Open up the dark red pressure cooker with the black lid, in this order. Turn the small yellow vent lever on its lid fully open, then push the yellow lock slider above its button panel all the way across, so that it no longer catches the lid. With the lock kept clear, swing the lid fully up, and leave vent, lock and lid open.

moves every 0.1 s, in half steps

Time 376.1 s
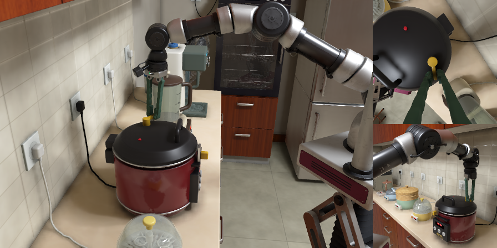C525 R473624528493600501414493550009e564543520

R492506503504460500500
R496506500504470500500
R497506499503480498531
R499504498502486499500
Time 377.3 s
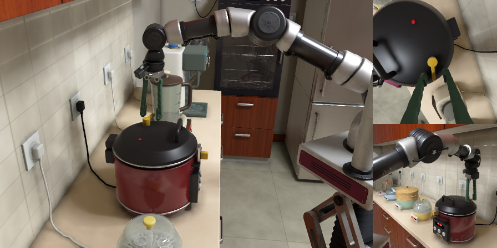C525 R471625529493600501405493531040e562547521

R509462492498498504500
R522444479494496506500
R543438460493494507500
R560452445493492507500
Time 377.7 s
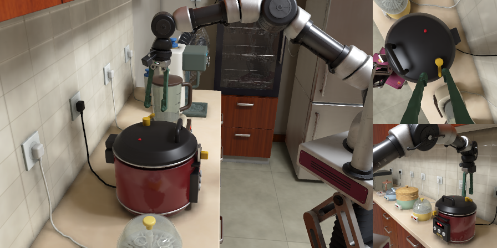C525 R477614523489599497405490528040e569536522

R572472435493492507500
R576490430492494505500
R576496430492494505500
R576498430492492505500
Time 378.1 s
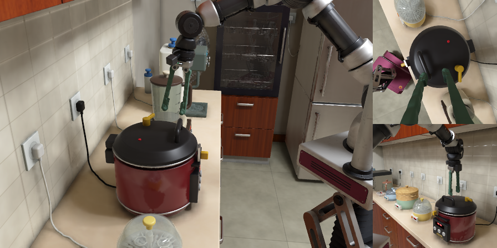C525 R493612509484598491404486524040e584518521

R577500427492492505500
R576510430492492505500
R571524433491492504500
R567540438491492504500
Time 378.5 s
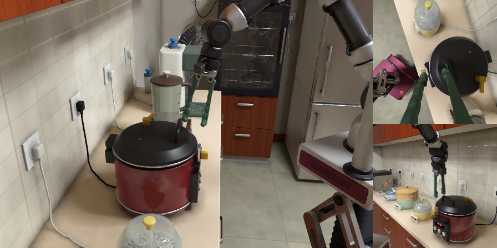C525 R509616495480597484403483520040e596509519

R559556443493492504500
R551562450493492504500
R541558460493494504500
R531548471495496503500
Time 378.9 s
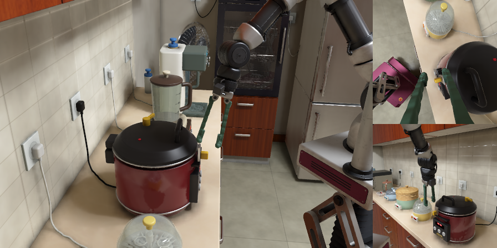C525 R518627486477595479403480516040e598508518

R522534479497498502500
R514520484498498501500
R506508491
hold
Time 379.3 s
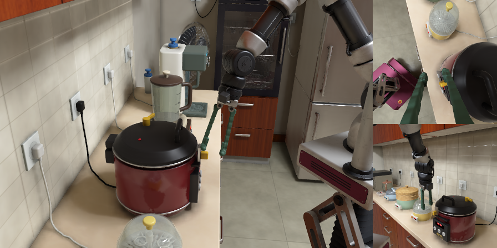C525 R521632483476594477403479515040e596509518

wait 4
R501500497
hold
R501500497
hold
hold
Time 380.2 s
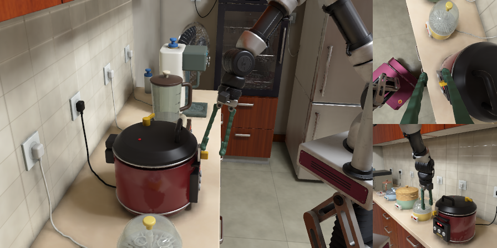C525 R521632484476594477403480515040e596509518

R503526505
R505550511
R505550516
R506538517
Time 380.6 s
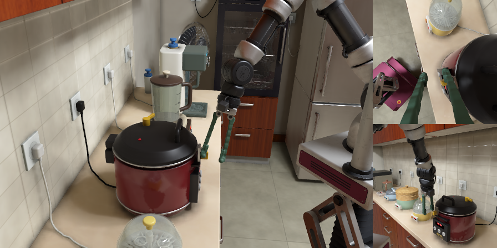C525 R522641487477594477403480515040e592512520

R506524517500500500500
R502514518
R500512526
R500514533
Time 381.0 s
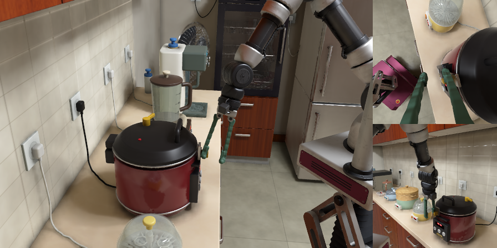C525 R522644491476594477403479514040e591514524

R503512538
R503512538
R503514538
R503516538
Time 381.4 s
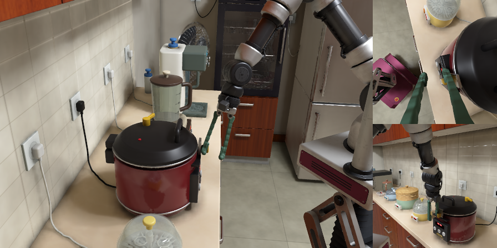C525 R523644498476594477403479514040e593515529

R503514531
R502512522
hold
hold
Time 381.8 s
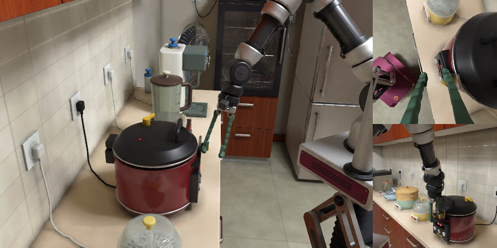C525 R523645502476594477403478514040e594516532

R498488504502502499500
R496462498507504500500
R490430492512504504500
R481408486514502507500
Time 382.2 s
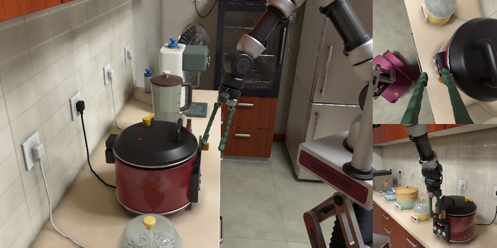C525 R522636501474595483404477514039e597511526

R466404491517500508500
R457412497516500506500
R447426503516502506500
R439440506516502506500
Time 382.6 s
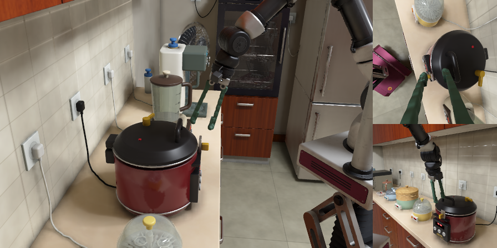C525 R512618502469595495405470511040e603504516

R434462504515502505500
R437482505512500504500
R453496504508500505500
R471502502506502506500
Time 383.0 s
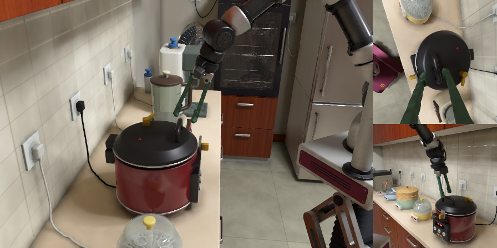C525 R500614504467594502406467510040e597507513

R486502497
hold
hold
hold
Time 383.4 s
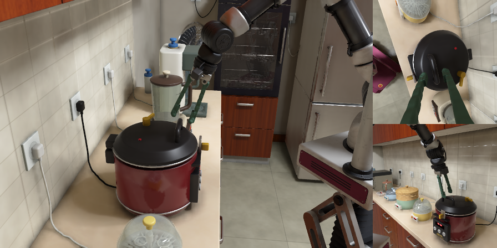C525 R498614504466594503407465510040e596507512

hold
R492524495
R486546497502498499486
R486548497
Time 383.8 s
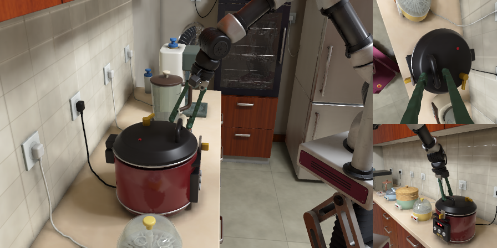C525 R497619504466594503406466509040e592510512

R491532497
R498514497
hold
hold
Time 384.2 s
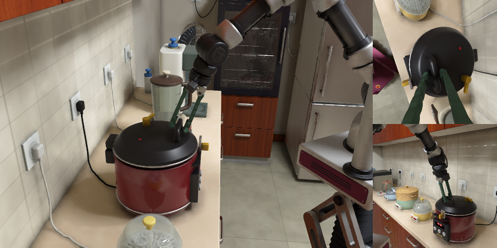C525 R495624504466594503406466509026e589512512

R502500496500500500480
R502500496
hold
hold
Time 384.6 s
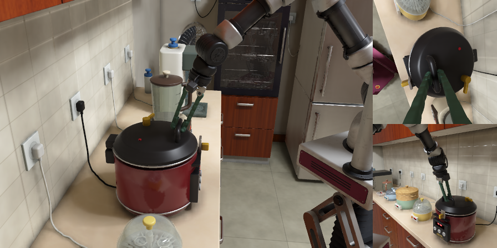C525 R495624504466594503407465509011e589512512

R502498496
R498486497501500502500
R492470498500500504500
R480448499502500511500
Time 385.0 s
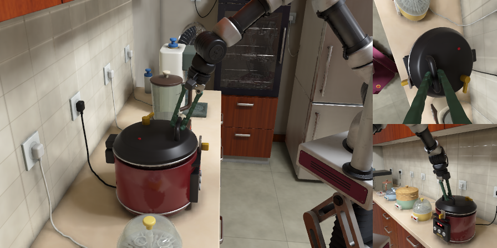C525 R494622504466594503406466509011e590512512

R467428500501500516500
R453418501501498516500
R444420502502498518500
R434424504501498521500
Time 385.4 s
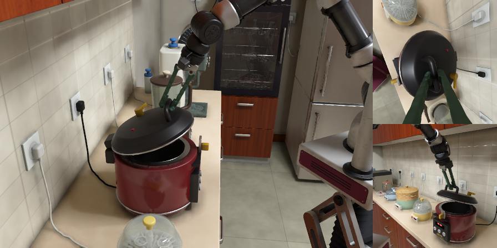C525 R484604505457590505410457509012e592509511

R427428504501498521500
R421436506500498519500
R416444506500496519500
R412450507501496521500
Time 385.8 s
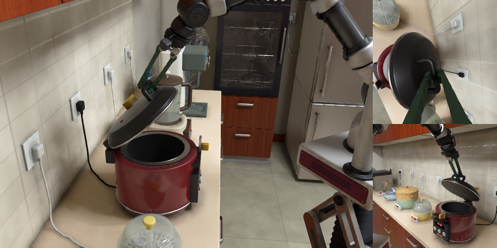C525 R467590506448585506415447509012e588513511

R413458509501498521500
R424468508502498518500
R438478507501496516518
R461484506
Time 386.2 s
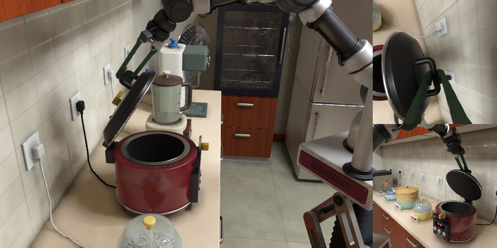C525 R452584507440580506420440508016e579520510

R481488503
hold
hold
R504500495501500502500
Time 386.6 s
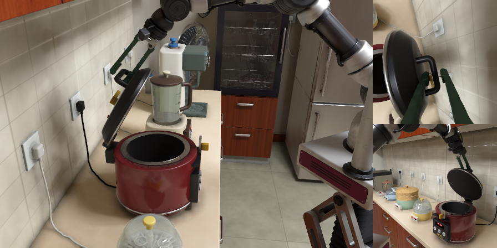C525 R450583508439579506421438507030e578521511

hold
R502500496
hold
hold
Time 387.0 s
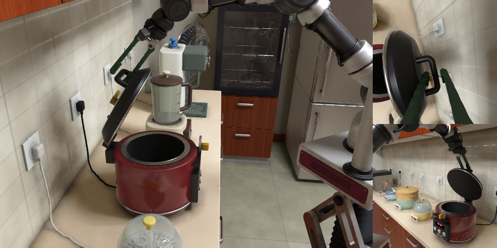C525 R450583508439579506422438507030e578521511

R520480494
R538456492
R556432490
R569424489
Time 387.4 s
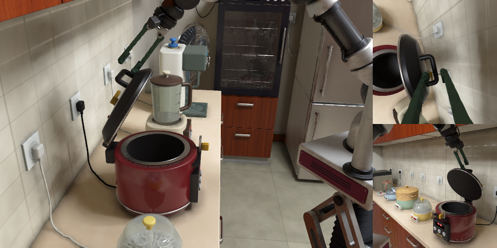C525 R459573507438578506422438507030e585515511

R582434487
R590452488499500498540
R579470490499500498540
R558486491499500498540
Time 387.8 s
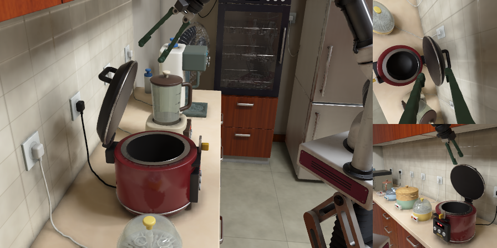C525 R476564506438578506422438507068e603503509

R529496493502500499540
R509500496502500499523
hold
hold
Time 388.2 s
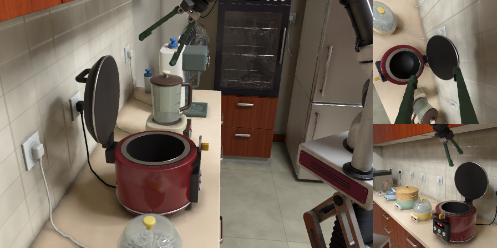C525 R478564505438578506422438507096e606501509

hold
hold
hold
hold
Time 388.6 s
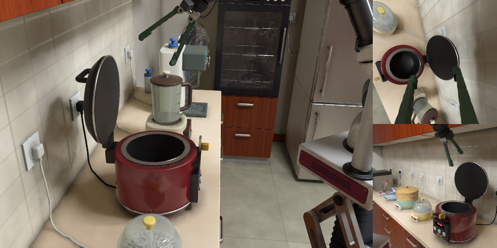C525 R478564505438578506422438507096e606501509

hold
hold
hold
hold
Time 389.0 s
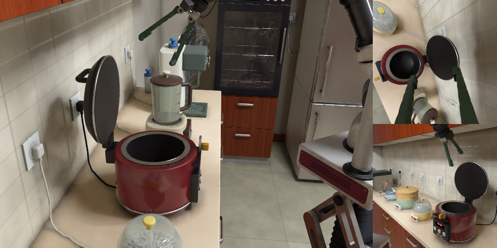C525 R478564505438578506422438507096e606501509

hold
hold
hold
hold
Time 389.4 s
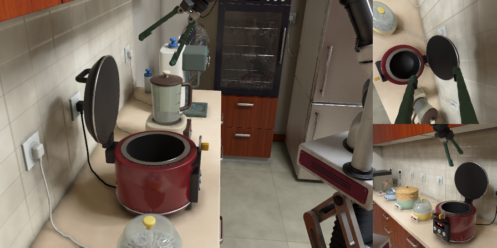C525 R478564505438578506422438507096e606501509

hold
hold
hold
hold
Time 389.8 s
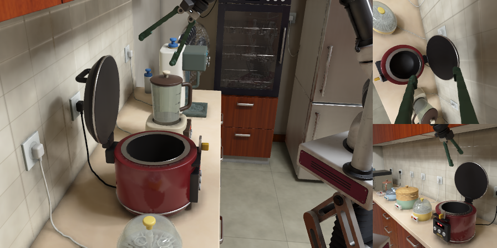C525 R478564505438578506422438507096e606501509

done
